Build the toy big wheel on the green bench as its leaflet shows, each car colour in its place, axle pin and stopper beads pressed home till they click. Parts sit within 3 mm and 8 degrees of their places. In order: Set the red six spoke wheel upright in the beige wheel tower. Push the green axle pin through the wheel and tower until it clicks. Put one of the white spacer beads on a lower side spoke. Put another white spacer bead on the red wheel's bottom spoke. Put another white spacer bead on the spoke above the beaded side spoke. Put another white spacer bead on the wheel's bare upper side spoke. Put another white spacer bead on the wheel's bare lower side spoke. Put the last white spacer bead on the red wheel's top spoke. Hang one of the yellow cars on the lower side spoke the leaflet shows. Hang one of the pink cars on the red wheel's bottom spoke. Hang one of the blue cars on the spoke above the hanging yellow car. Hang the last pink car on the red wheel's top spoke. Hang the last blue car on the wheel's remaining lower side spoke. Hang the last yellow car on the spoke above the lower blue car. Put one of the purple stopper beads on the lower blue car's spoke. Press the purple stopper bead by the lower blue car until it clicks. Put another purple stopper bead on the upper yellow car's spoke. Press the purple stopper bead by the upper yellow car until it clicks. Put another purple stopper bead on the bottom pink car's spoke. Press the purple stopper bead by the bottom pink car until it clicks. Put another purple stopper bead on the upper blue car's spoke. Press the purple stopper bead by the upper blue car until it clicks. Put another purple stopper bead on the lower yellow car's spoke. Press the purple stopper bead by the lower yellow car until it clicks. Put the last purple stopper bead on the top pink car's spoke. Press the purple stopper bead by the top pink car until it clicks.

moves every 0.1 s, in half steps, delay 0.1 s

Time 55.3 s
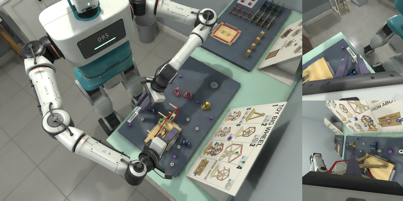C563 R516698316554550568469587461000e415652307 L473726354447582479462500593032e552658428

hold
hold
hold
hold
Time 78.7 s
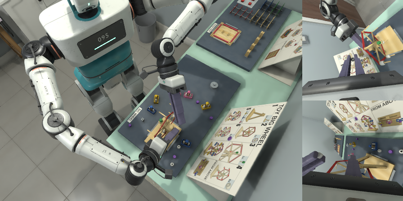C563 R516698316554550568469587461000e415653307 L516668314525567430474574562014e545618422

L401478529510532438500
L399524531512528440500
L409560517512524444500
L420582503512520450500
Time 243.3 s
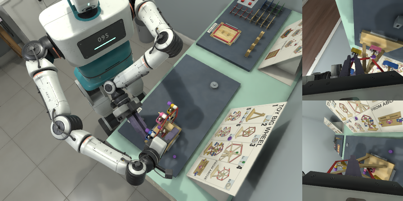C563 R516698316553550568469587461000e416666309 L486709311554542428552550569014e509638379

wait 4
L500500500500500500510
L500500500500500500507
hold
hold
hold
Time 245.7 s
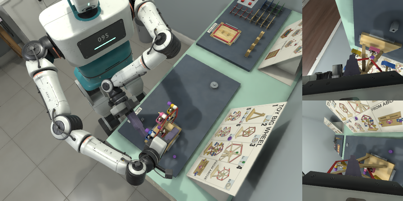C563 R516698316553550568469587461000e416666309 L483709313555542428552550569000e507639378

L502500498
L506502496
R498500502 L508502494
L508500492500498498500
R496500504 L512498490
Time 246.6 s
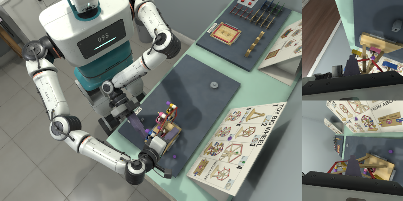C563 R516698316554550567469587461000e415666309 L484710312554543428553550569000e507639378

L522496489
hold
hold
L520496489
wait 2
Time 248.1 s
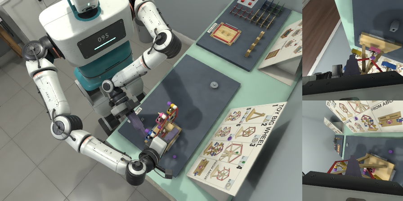C563 R516698316553550568469587461000e416666309 L484710313554543427553550569000e507639378

hold
hold
hold
hold
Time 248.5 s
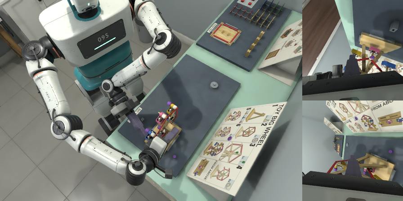C563 R516698316553550568469587461000e416666309 L483709313554543427553550569000e507639378

hold
hold
hold
hold
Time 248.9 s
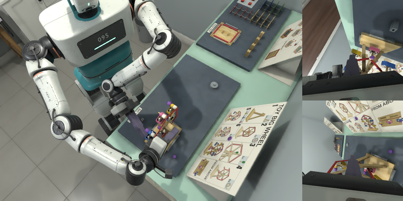C563 R516698316553550568469587461000e416666309 L483709313554543427553550569000e507639378

R494492488 L487492516496498506500
R483486473498498498532 L473478533491496516500
R472484447488492490500 L485444535481494537500e541466523
R464494427473486481500 L505412528474490557500e570440546
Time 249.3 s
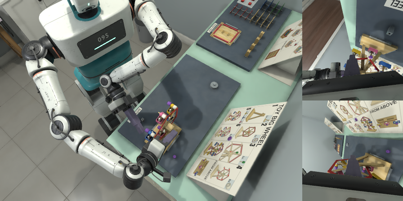C563 R513696312553550568471586459000e416664309 L480706318551544426546558567000e508638378

R468518425457476471500 L521406519472486567500e592450565
R474542433443468464500 L526414509472484571500
R486558452439462462500 L530424501474484571500
R499568466439458464500 L532432497478484571500
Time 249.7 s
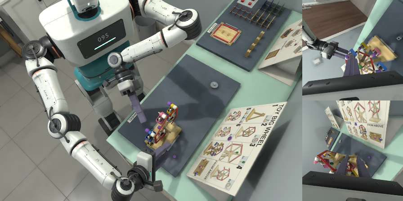C563 R507700297554559561496573432032e417660308 L483688322537549421508583556000e527629392

R511572484439456466500 L532436495480482573500
R522572499439456470500 L534440493484482573500
R530570511441456474500 L534444489488482572500
R537562519449460478500 L536448487490480572500
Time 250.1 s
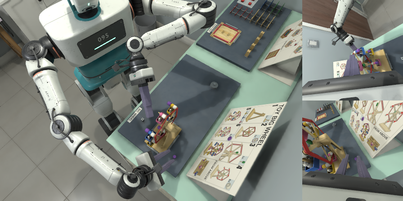C563 R510717294552572546542526413032e416664309 L491672320517554417449576539000e544634411

R535542521465472485500 L541454483494480574500
R529522519480484491500 L543460479498480574500
R516508511490492496500 L545470477500480572500
L549482474504480572500
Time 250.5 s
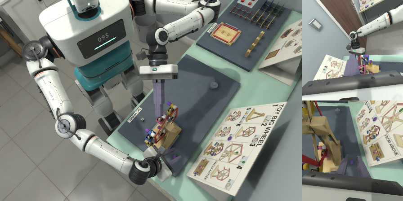C563 R517725298552576539560500420032e418668311 L500662316498556417410535526000e551641424

L551498472508480574500
L551514472510480572500
L549532478514478572500
L544546489518478571500
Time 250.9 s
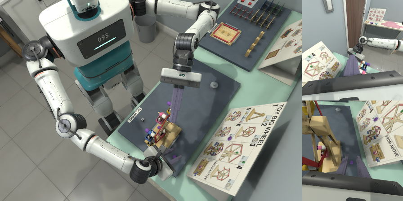C563 R517725298551577539560500420032e419668311 L512663311480556419403480511000e553650430

L538560497522480569500
L532568503524480567500
L522578509528480567500
L512588512530482565500
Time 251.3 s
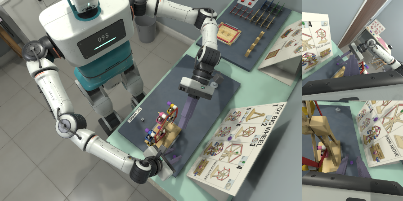C563 R517725298551577539560500420032e419668311 L520677310462554425428432488000e553660433

L490592510530484559500
L468586507530486549500
R500500500 L462560501521490533500
L468530497511494518500
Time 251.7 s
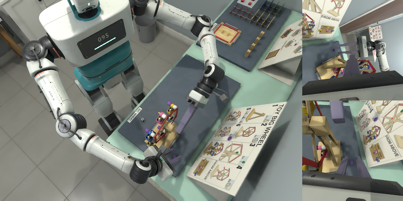C563 R517725298551577539560500420032e419668311 L517694312449551431461414466000e550670434

L482512497504498506500
hold
hold
hold
R500518500
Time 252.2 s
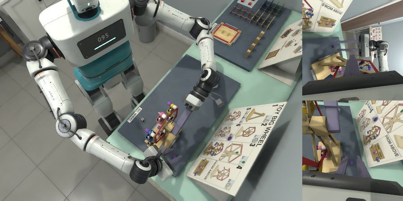C563 R517725298551577539560500420032e419668311 L513698312447550432469413461000e549672433

R500534498
R500542500
R500538500
R500528500
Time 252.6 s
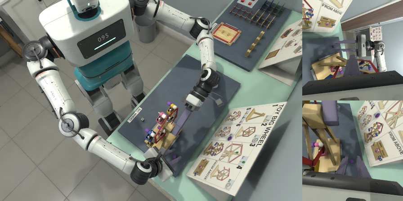C563 R517731298551577539560500420032e421670313 L513698312447550432469413461000e549672432

R500518500
hold
R500502498
R500500498500500500468
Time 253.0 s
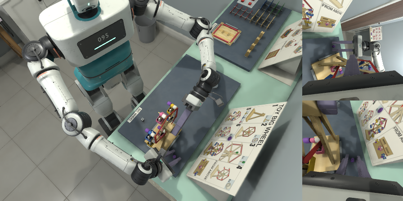C563 R517736298551577539560500420032e422671315 L513698312447550432469413461000e549672432

hold
hold
hold
hold
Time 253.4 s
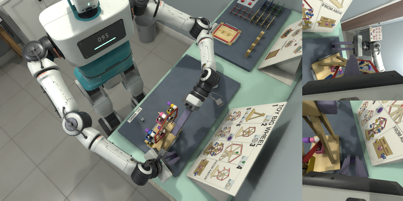C563 R517736298551577539560500420015e422671315 L513698312447550432469413461000e549672432

hold
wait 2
R500484500
R494464496496498500500
R473438479486484500500
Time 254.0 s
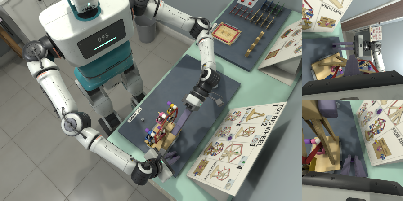C563 R517733298551577538560500420015e422671314 L513698312447550432469413461000e549672432

R449426460474470501500
R422438449464460501500
R402462445458454501500
R397478457456452503500
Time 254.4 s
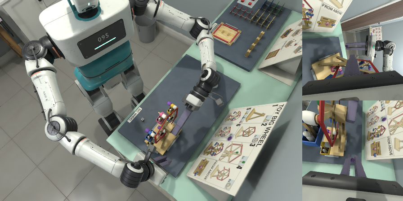C563 R504720288543585531577483439015e413663307 L513698312447550432469413461000e549672432

R399484479452452504500
R408486507450454504500
R419484529452454506500
R440478548452456506500
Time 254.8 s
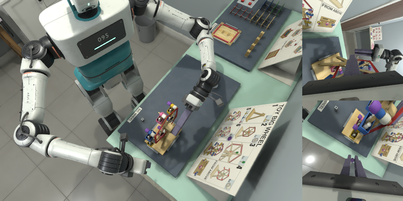C563 R482716286533594510593469479015e391659300 L513698312447550432469413461000e549672433

R460472559452458506500
R476464567452458506500
R490458566450458504500
R500454568450460504500
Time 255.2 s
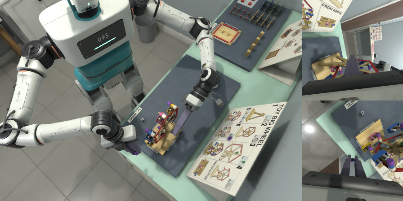C563 R474710297531594487594471517015e379654299 L513698312447550432469413461000e549672433

R510448570450460504500
R518442571450460504500
R524436573452462502500
R535430577452464502500
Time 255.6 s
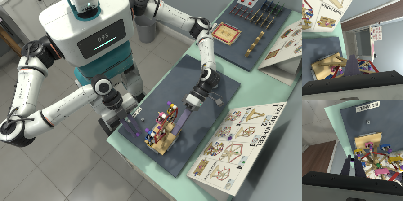C563 R476697314539583459581490557015e387647299 L513698312447550432469413461000e549672432

R545426577454466502500
R558432560462470501500
R567440540472476499500
R556462514482486499500
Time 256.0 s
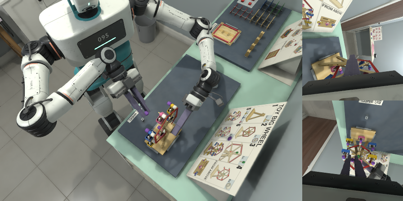C563 R487681329550567446565512575015e407636304 L513698312447550432469413461000e549672432

R538484495490492498500
R520496491
R506498496500498500500
R500500500
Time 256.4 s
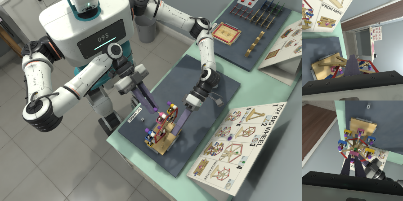C563 R495677329553563444561517577015e413632307 L513698312447550432469413461000e549672432

hold
hold
hold
R502500498504498506500
R502498496510498512500
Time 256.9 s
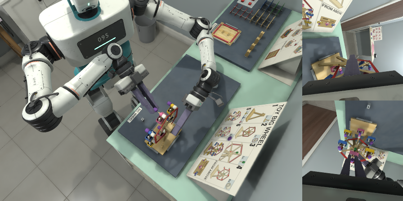C563 R495678329553564445560517578015e413632307 L513698312447550432469413461000e549672432

R504498494508498510500
R506500496
R506500496
R506500496
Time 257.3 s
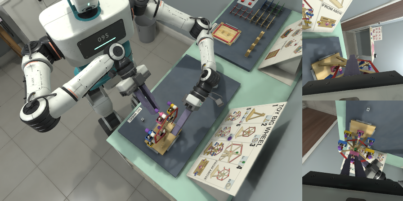C563 R496677328550569448559517579015e412631306 L513698312447550432469413461000e549672432

R508500494
R508500494 L498500502
R506500496
R506500496500500502500 L496502502
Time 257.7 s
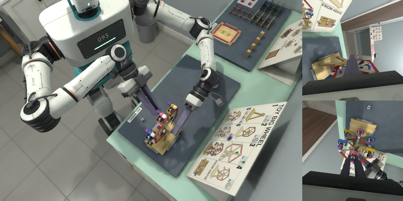C563 R497677326550569448559517579015e412631306 L513698312447550432469413461000e549672433

hold
hold
hold
R498500500 L498502500
R496502502500500498500 L500502500
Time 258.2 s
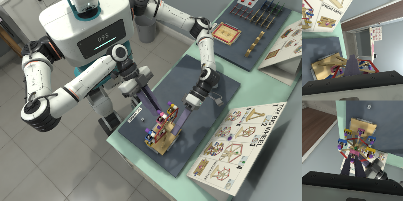C563 R498677326550570448558517579015e413631307 L513698312447550431469413461000e549672433

L502500498
hold
R500500502 L500498500
hold
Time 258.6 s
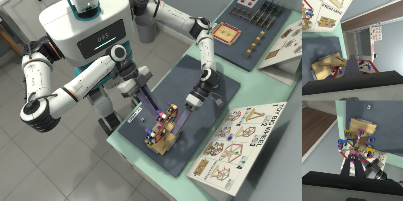C563 R497677326550569448559517579015e412631306 L513698312447550432469413461000e549672432

hold
hold
R500500500500500500510
R500500500500500500506
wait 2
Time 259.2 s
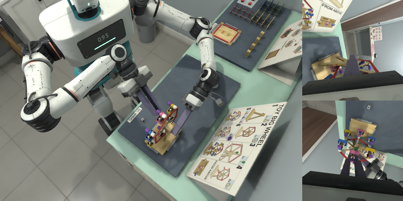C563 R497677327550569448559517579021e412631307 L513698312447550432469413461000e549672433

R496500502
R488500508
R484498511
R486498510
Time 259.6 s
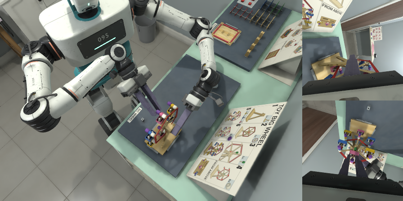C563 R496677327550569448559517579021e412631306 L513698312447550432469413461000e549672433

R490500508
hold
hold
R500500500500500500479
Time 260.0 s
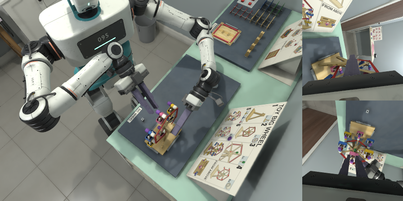C563 R494677329550569448559517579021e412631306 L513698312447550432469413461000e549672433

hold
hold
hold
hold
R502500498
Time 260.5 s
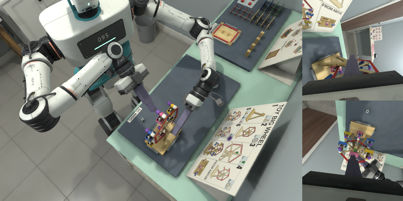C563 R494677329550569448559517579000e412631306 L513698312447550432469413461000e549672433

R506500496
R508500494500500502500 L498500502
R510500494 L494500504
R510498494502500502500 L492502506
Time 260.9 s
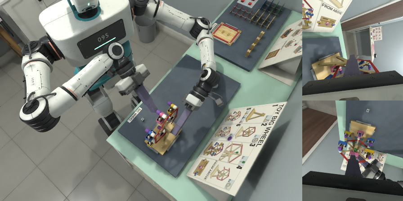C563 R495677328550570448559517579000e412631307 L513698312447550432469413461000e549672433

R510496492 L488502508
R512496490 L484502511
R512498488 L480502513502504502500
R512498488
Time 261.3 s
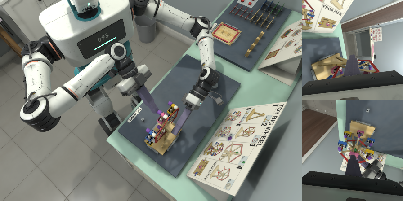C563 R496677328549571449558517580000e412631307 L513698312448550430469413461000e550672434

L476504513
hold
hold
hold
R504496494 L480504509
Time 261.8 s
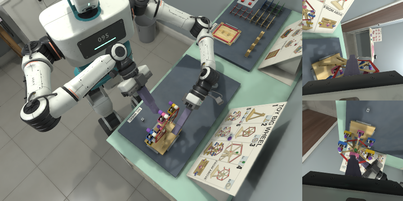C563 R496677327548572450558517580000e412631307 L514698312448549430469413461000e550672434

R500496498 L482504507
R496498500 L488504502
R494498502498500496500 L494502500
R494500504498500496500 L498502500
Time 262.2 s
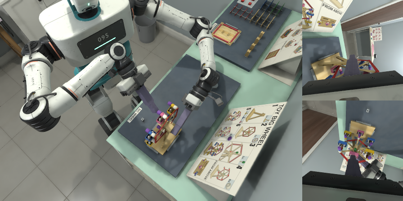C563 R495677328549571449558517580000e412631307 L513698312447550431469413461000e549672433

R492502504 L500502498
R494500504
R498500502498500500500
L502498500
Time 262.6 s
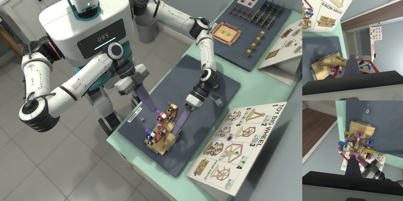C563 R494677329550570448559517579000e412631306 L513698312446550432469413461000e549673432

hold
hold
hold
R488488508500500500540 L514494506
R477468519500500500540 L528486511500500500540
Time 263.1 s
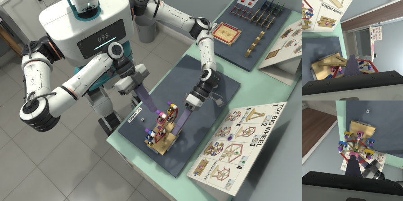C563 R494677329550569448558517579000e412631307 L513698312446550432469413461000e549672432

R475434521500500500540 L541470521500500500540
R479406519500500500540e481426517 L547454526500500500540
R480398515500500500530e471406527 L539430537500500500540
R484406513e469418527 L529408545500500500540
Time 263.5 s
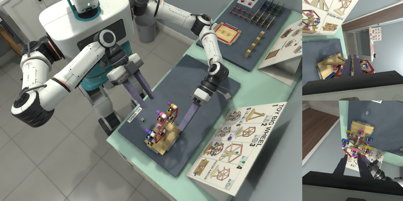C563 R489664333550569448558517579049e410621309 L521692316446550432469413461019e551670436

R488432508e481450519 L524398549500500500520
R492458504 L522400547
R498480502 L519408543
L517416541
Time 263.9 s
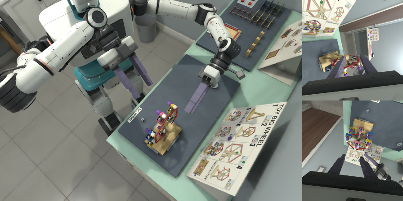C563 R486648335550569448558517579060e405609313 L527670326447550432469413461060e554660443

R500500500 L513438532
L509462518
L504484506
hold
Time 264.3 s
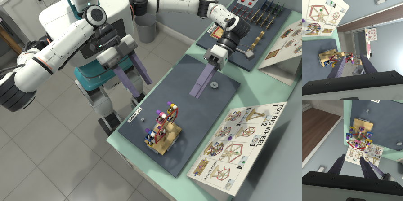C563 R486647335550569448558517579060e405608313 L530656333447550432469413461060e555655446

L500500500
hold
hold
hold
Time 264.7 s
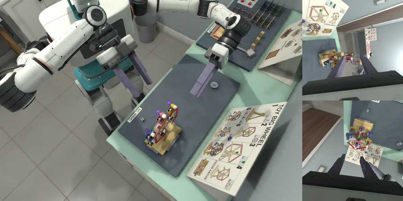C563 R486647335550569448558517579060e405608313 L530656333446550432469413461060e555654446

hold
hold
hold
hold
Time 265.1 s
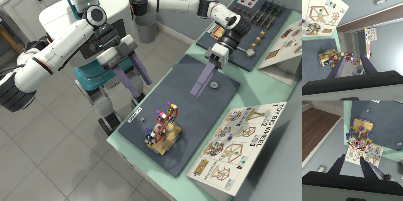C563 R486647335550569448558517579060e405608313 L530656333446550432469413461060e555654446

done
